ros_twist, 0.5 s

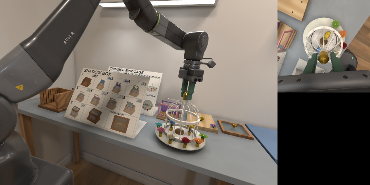R 532 -407 1013, 0 0 -100, -87 -49 0, 35. Base. Camera -93 -362 1162, 93 26 -25, 29 -95 9

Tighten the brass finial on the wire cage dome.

twist: {linear: {x: 0.001, y: 0.001, z: -0.001}, angular: {x: -0.01, y: -0.01, z: 0.29}}
gripper: {position: 0.020}
cmd_vel: {linear: {x: 0.000, y: 0.000}, angular: {z: 0.000}}
